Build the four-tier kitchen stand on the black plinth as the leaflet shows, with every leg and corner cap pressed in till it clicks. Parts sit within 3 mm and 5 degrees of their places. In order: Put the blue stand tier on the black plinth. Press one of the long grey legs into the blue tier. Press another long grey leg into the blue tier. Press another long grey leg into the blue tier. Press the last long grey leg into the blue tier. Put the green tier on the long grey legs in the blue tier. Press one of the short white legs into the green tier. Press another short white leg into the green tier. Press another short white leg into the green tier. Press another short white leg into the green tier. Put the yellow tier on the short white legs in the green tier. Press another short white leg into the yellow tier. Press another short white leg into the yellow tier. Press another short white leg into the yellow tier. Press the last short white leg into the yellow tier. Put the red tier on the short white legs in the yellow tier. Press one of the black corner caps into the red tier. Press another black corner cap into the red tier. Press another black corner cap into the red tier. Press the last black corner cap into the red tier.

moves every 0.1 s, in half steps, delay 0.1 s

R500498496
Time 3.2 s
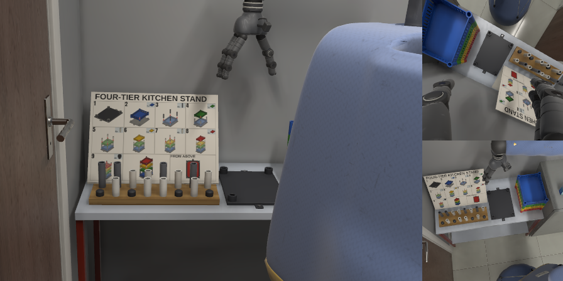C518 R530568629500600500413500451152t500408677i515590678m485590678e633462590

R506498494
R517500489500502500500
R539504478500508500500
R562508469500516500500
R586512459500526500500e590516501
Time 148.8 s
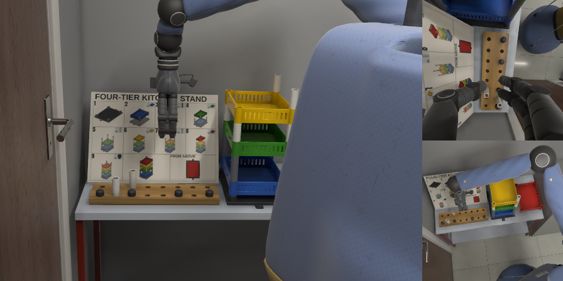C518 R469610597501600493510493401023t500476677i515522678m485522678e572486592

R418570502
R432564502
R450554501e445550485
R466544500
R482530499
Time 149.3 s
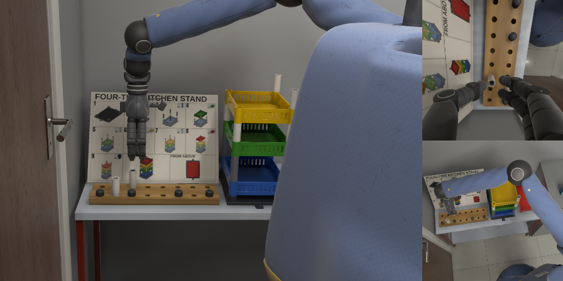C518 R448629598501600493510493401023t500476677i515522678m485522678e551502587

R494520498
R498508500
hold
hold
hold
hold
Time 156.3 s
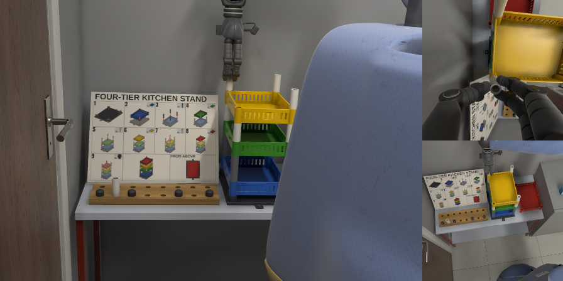C518 R517573642500600494510495401006t500486675i515517677m485513676e612464590

R500516498e499524520
hold
Rt500526486i500477491m500481492
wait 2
R500506496t500514494i500488496m500490496
R500500496t500499500i500499500m500499500
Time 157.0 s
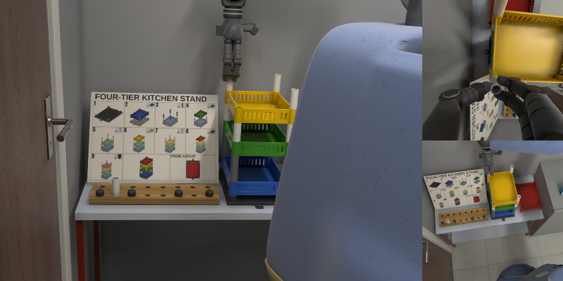C518 R516574642500600494510494401006t500487675i515517677m485513676e612466592

R502498496t500498500i500501500m500501500
Rt500498500i500502500m500502500
Rt500497500i500503500m500504500
Ri500503500
Rt500498500m500504500
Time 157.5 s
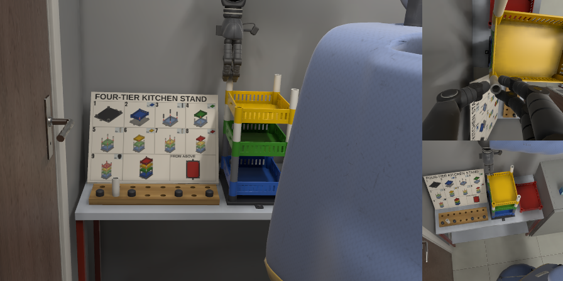C518 R516574642500600494510494401013t500483675i515521677m485516676e613466592

R500496496m500503500
R500490496i500499500
R498480496i500498500
R498466496
R496456494m500499500
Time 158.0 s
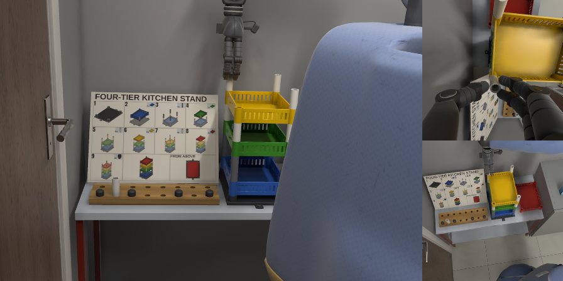C518 R517571642500600494510494401016t500481675i515521677m485520677e613465591

R479456481t500497500m500501500
R454466464t500496501i500501500m500502501
R425486442t500496501i500502500
R406506427m500502501e427508488
R400530423t500498501i500501501e426518494
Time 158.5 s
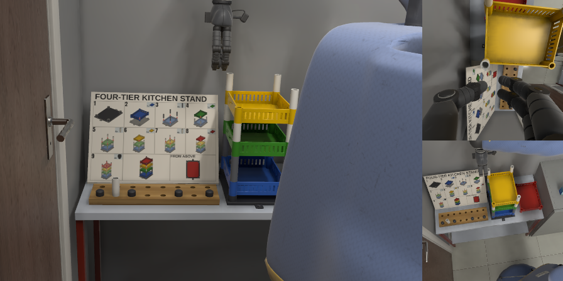C518 R505564633500600494510494401021t500478676i515521677m485521677e606462587

R404550425
R412568431
R416578434
R418584434
R418586436e426556508
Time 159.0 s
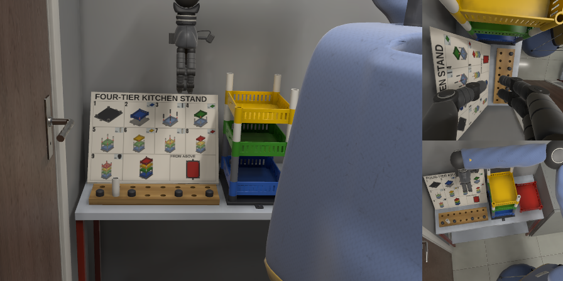C518 R480581615501600494510494401023t500476677i515522678m485522678e586470588

R418586436
R420584436
R421586438
R421586438
R420586436e417566483
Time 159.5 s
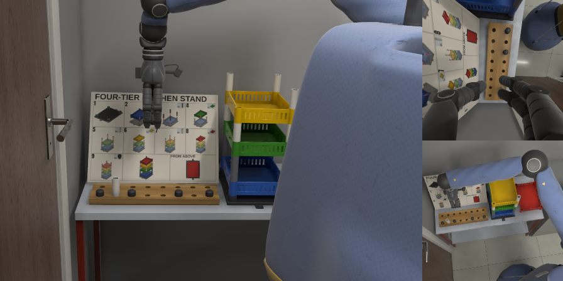C518 R458605599501600494510494401023t500476677i515522678m485522678e565485588

R423584438e417566477
R429580444e425566478
R439574453
R456562466
R471552476
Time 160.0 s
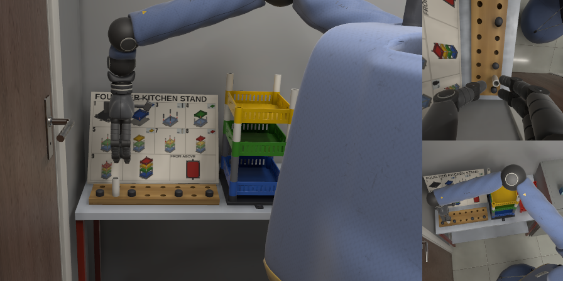C518 R439627584501600494510494401023t500476677i515522678m485522678e545501582

R483534487
R492522494
R498508496
hold
hold
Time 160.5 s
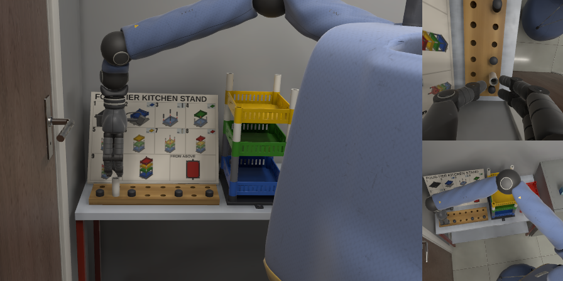C518 R435634582501600494510494401023t500476677i515522678m485522678e539508580

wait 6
R502498500
hold
hold
hold
R500508498
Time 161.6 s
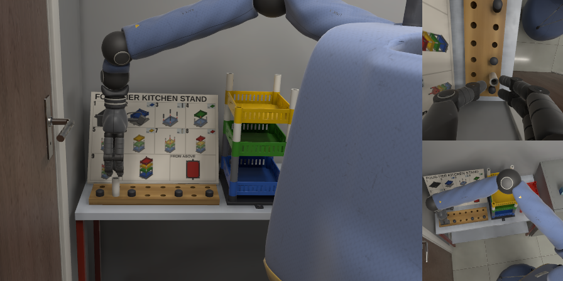C518 R436634582500600494510494401023t500476677i515522678m485522678e540508581

R500518500
R500526500
R500528498t500505500i500495500m500497501
R502526496i500494500m500496501
R502520496t500506500i500494500m500495500
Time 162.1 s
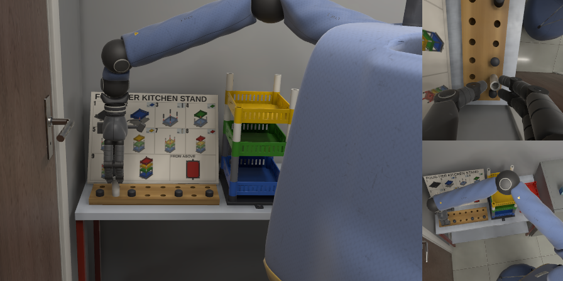C518 R436640582500600494510494401019t500478677i515520678m485521678e539512581

R502512498t500506500i500494500m500494500
R500504498t500506500i500494500m500494500
Rt500505498i500495498m500495498
Rt500516492i500486494m500487494
Rt500526485i500478489m500479490
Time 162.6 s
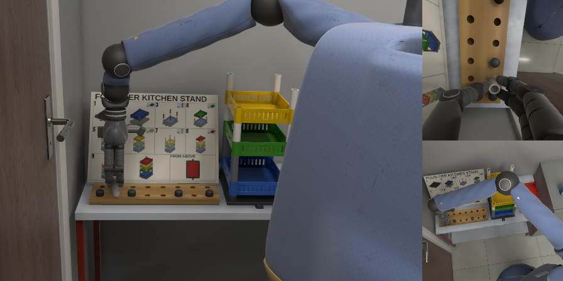C518 R436643582500600494510494401010t500483677i515515679m485516679e539514582

Rt500529484i500477489m500478490
Rt500529485i500476489m500477490
R500490498m500478490
R500484498t500528485
R500474498i500475488
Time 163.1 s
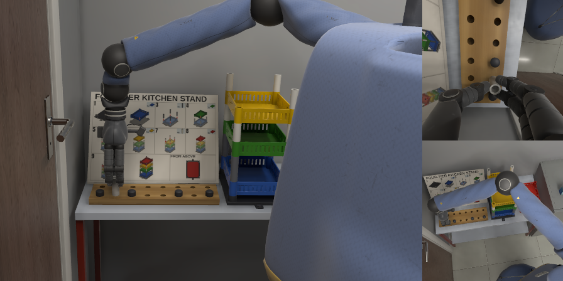C518 R436643582500600494510494401007t500485676i515515678m485514678e539514582

R504464498e502480494
R518450499e516466501
R538438502e535456512
R562426505
R582418506
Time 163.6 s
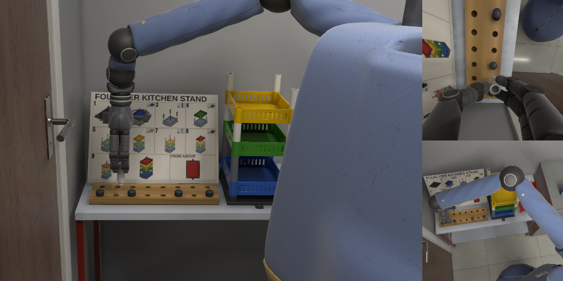C518 R441630583500600495510495401007t500485676i515515678m485514677e544505583

R594412505
R600412505
R600412505e595434521
R598414505
R598414503
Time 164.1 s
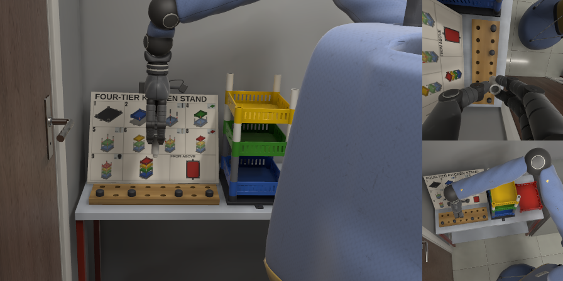C518 R467607584499600495510495401007t500485676i515515678m485514677e570487591

R598414505
R598412505e598446501
R598414505e598446495
R598414505e598450493
R596416505e596456491
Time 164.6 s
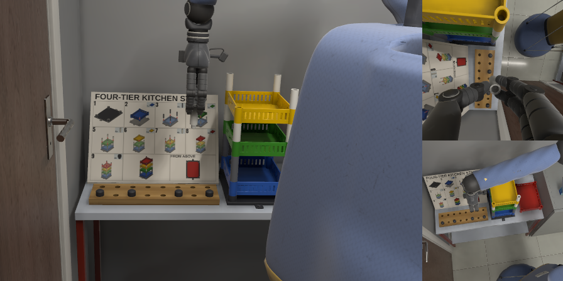C518 R494585586499600495510495401007t500485676i515515678m485514677e599471593

R588424503e587464487
R578434502e577472486
R566450502e563480489
R552468501e550486493
R534488500
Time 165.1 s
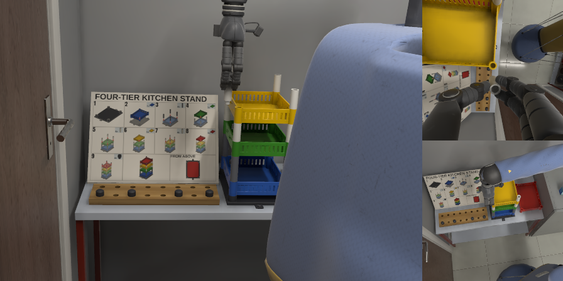C518 R515568587499600495510495401007t500485676i515515678m485514677e624461589

R518502499
hold
R500500498
R500498496
hold
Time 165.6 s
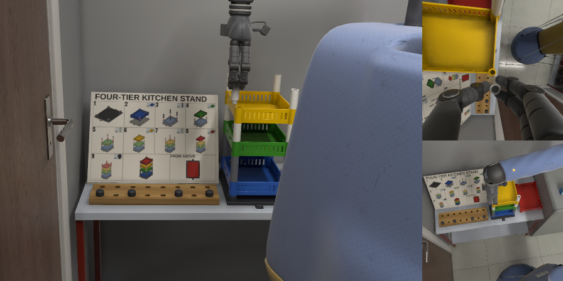C518 R519568587500600494510494401007t500485676i515515678m485514677e628461589

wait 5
R498498496t500527486
hold
R498496496
hold
hold
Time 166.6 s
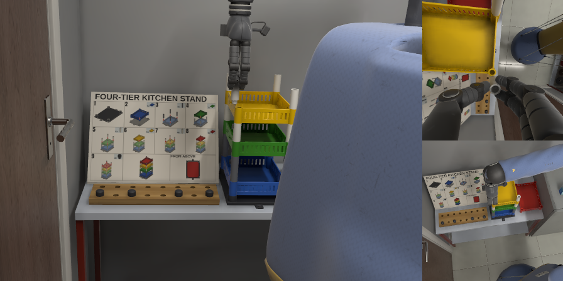C518 R519568587500600494510494401007t500485676i515515678m485514677e628461589

R500498496
R504500498
R506502500
R508502500
R510502499
R510502499
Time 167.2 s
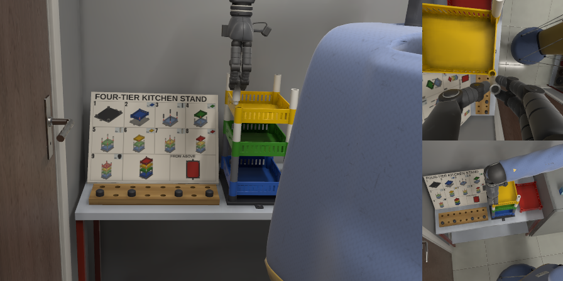C518 R520569587500600494510494401007t500485676i515515678m485514677e629461589

R508502500
R504504498
R502506496
R500508496
R500508498i500474487
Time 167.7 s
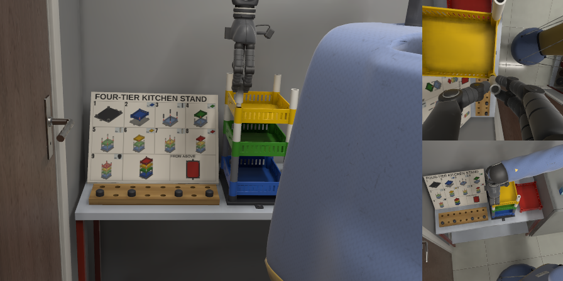C518 R522570588500600494510494401007t500485676i515515678m485514677e630462590

R498508498
R498510498
R500508498
R500506498
R500508496m500481492
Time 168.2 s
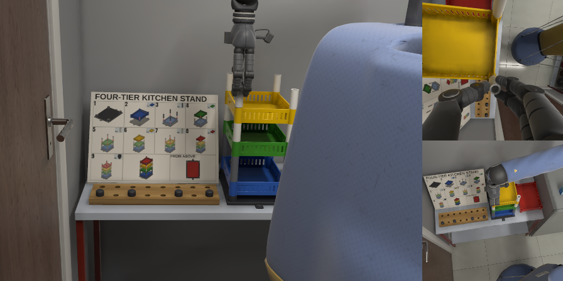C518 R522573588500600494510494401006t500485676i515515678m485513677e630464591

R500510496
R500514498
R498518498
hold
R500516496t500528485i500477489m500480490
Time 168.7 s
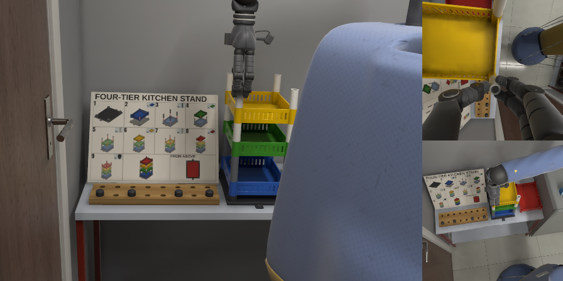C518 R522574588500600494510495401006t500485675i515515678m485513677e630464592

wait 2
R500506496t500521490i500482493m500484494
R500498496t500507497i500493498m500494498
Rt500499500i500501500m500501500
Rt500498500i500502500m500502500
Rt500497500i500503500m500503500
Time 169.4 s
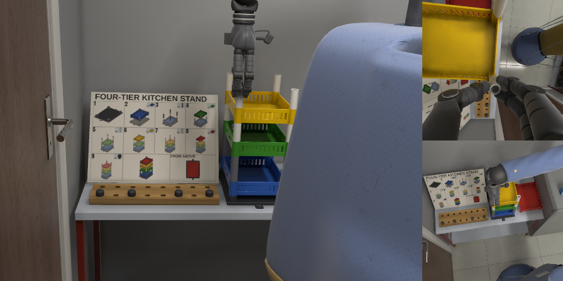C518 R522574588500600494510494401008t500484676i515516678m485514677e630464592

Rt500497500i500503500m500504500
R500498496t500494500i500505500m500507501
Rt500495501i500505500m500508501
Ri500503500
R498490498i500501500m500502500e500494496
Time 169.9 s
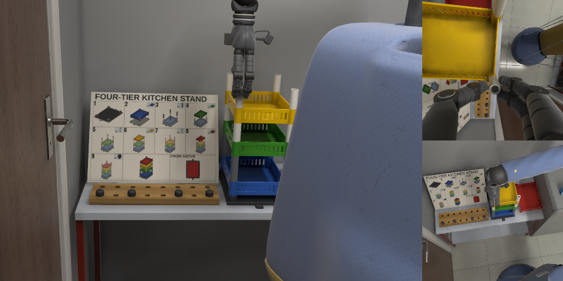C518 R522574588500600494510494401021t500478676i515522678m485521677e630464592

R498480498
R500466496m500499500
R504458498t500495500i500504500m500504500
R522460507500504500500t500487500i500513500m500513500
R547468519500510500500t500479500i500521500m500521500
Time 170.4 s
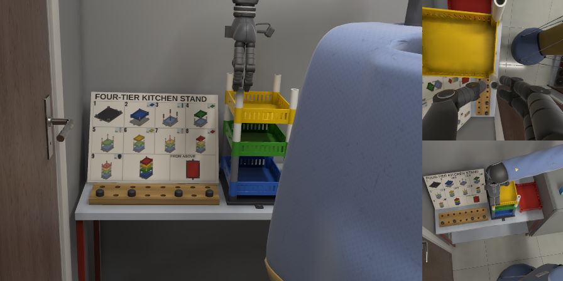C518 R522568588500600494510495401026t500475677i515524678m485523678e631461589

R578476532500518500500t500475500i500525500m500525500e576502496
R598484543500526498500t500473500i500527500m500527500e596508495
R609490546502532498500t500473500i500527500m500527500e602518496
R611494548502534498500t500475500i500527500m500527500e604526496
R611494548502538498500t500473499i500527499m500522500e604528494
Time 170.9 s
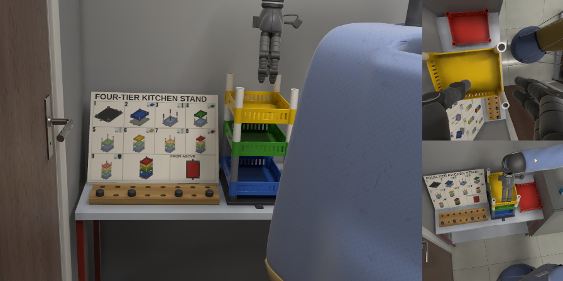C518 R544563598499600495491495401098t500439677i515559679m485559678e654463588

R613496548502542498500t500475498i500525498m500522499e602530490
R613496548502546496500t500482497i500519496m500518497e597530487
R611498548504548496500t500491498i500511497m500514497e589528481
R605512546504548496500t500494498e581516472
R596534541502548496500e573524480
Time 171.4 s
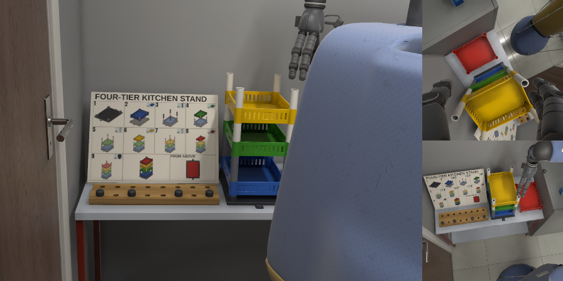C518 R574562611497600496453496412152t500406675i515594676m485592676e682470584

R570570528502548496500t500499499e554546503
R541602516504548496500e535560524
R520620507504548496500e518562533
R508622502502546498500e510562534
R506622496502544498500e504562534
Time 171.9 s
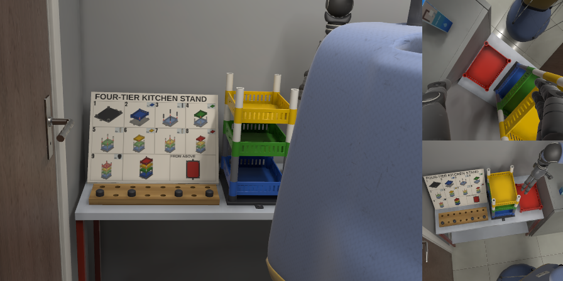C518 R591584619498600499419498442152t500403673i515596675m485596675e694482585

R506620496502542498500e504560534
R506618496502538500500e500562534
R506618498502534500500e498562532
R504606498502528500500e498554528
R502590498502522500500
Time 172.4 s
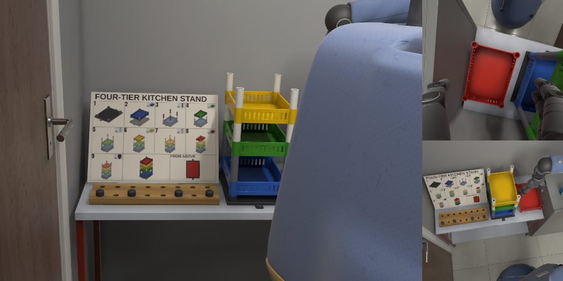C518 R593617619500600499403500476152t500403673i515596675m485596675e692497594

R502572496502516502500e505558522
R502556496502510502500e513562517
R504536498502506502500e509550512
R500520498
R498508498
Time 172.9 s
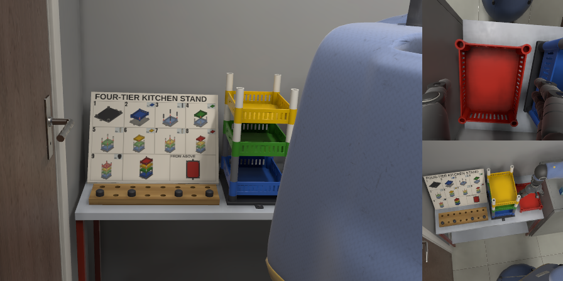C518 R594636619500600500401500490152t500403673i515596675m485596675e692509600

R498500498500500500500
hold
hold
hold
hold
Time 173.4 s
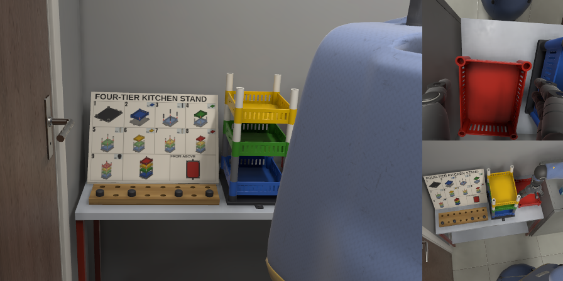C518 R594637619500600500400500490152t500403673i515596675m485596675e692510600

hold
R500484496t500499500i500501500m500501500
R500466496
R500436498
R498412500e515464479
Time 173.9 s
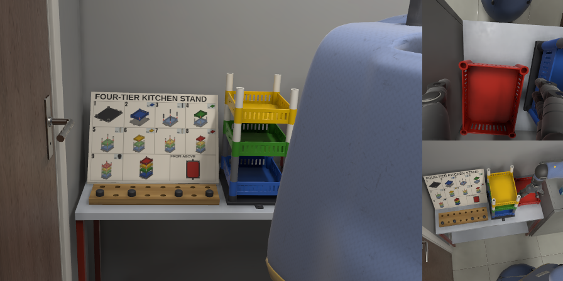C518 R594632619500600500400500490152t500402673i515597675m485597675e693509599

R497390510e507454478
R495388524500502498500e501458482
R493452546e488484501
R493530560e473512519
R495580546e473532527
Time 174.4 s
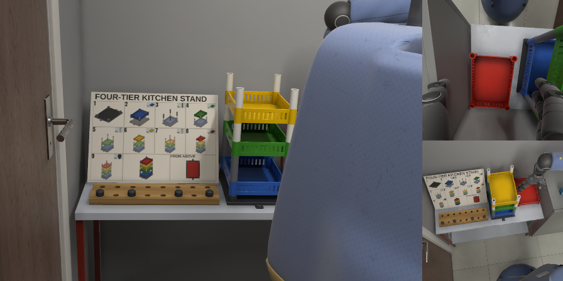C518 R593613626500600500400500491152t500402673i515597675m485597675e694500595

R497592522e485540525
R500582504e491540521
R500564496
R500544496
R500526498e506532508
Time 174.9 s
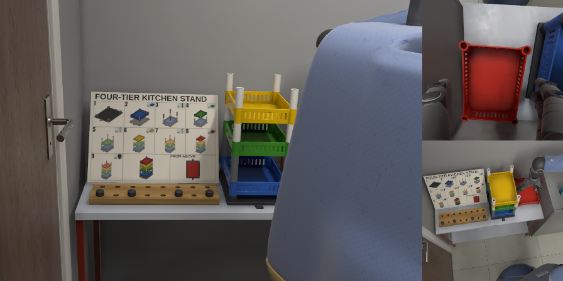C518 R592634631501600500400501491152t500402673i515597675m485597675e688508601

R500510498e510526503
hold
hold
hold
R498498496500502500500
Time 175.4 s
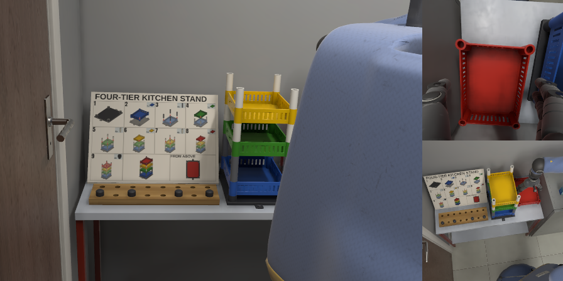C518 R592637631500600500400500491152t500402673i515597675m485597675e689512602

hold
R500498498
hold
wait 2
R498506506
R497518516
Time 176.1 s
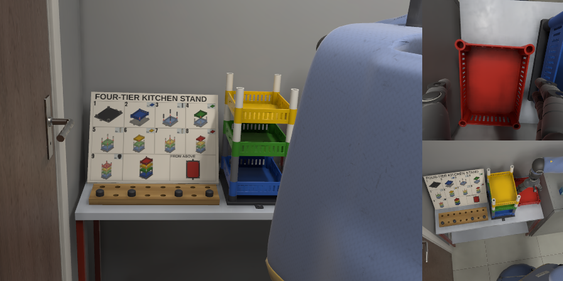C518 R592637631500600500400500492152t500402673i515597675m485597675e689512602

R497530524
R497538526e491534515
R497536518e499546514
R499528510t500506503i500493503m500491503e501540510
R500516504t500513503i500485503m500484503
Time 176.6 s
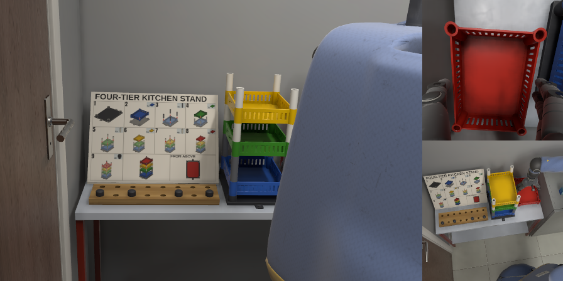C518 R592645637500600499400500492152t500402673i515597675m485597675e686519605

R500506500
Rt500504502i500498501m500497501
Rt500518508i500490505m500490505
Rt500531511i500479508m500479508
Rt500536510i500475508m500474508
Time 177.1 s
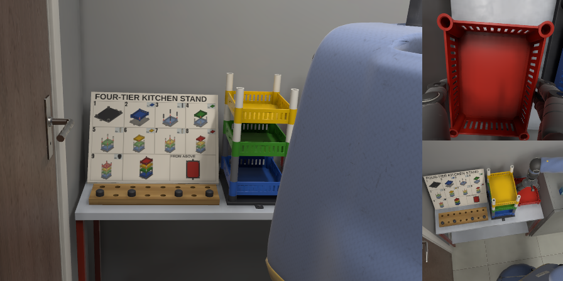C518 R592648638500600500400500492152t500405674i515591676m485591676e687521606

Rt500540510i500470508m500469508
R498496496t500541509
R498488496i500470507
R498474498t500540509
R500460498
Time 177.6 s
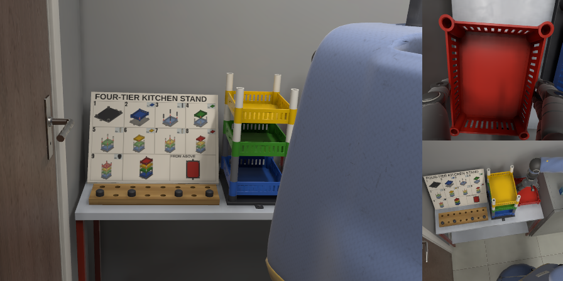C518 R592647638501600500400500492152t500407675i515590677m485590677e686521606

R500442496
R498426496e509468487
R498406498e507460486
R498390498e507458484
R498382498e509456481
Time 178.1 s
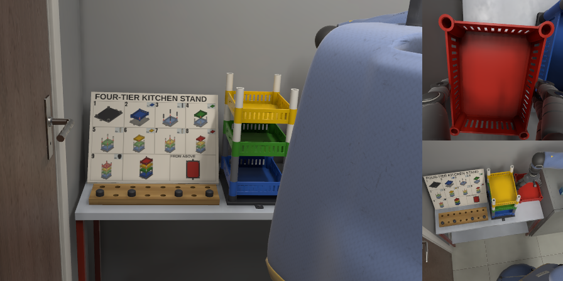C518 R592628638500600500400500492152t500406675i515590677m485590677e689514603

R498378498e505454482
R498378498500498498500e501452482
R500378496e497448480
R498378496e493440476
R498378498e486422469
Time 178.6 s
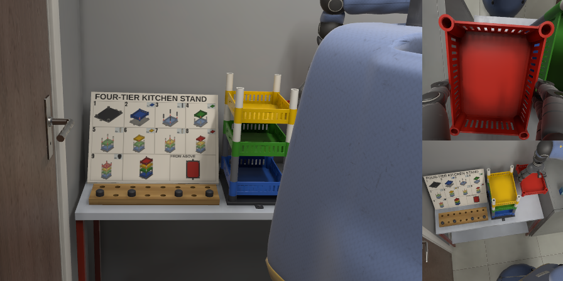C518 R592596638500600501400500491152t500406675i515590677m485590677e691500597

R496378498e480406461
R492378494e476404457
R479382489e466410460
R461390482e452412463
R434412472500498500500e434408464
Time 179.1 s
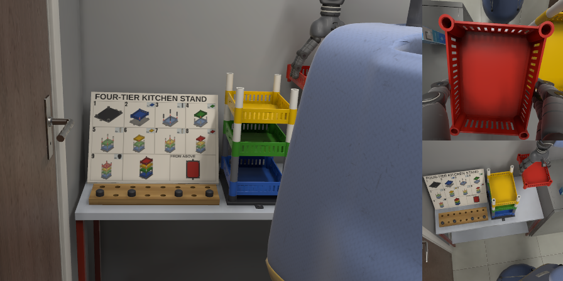C518 R589565636500600500400500491152t500406675i515590677m485590677e686477586

R414438461e422420470
R399462455e415430477
R395476454e415452489
R393486452e418474504
R395492452e423490512
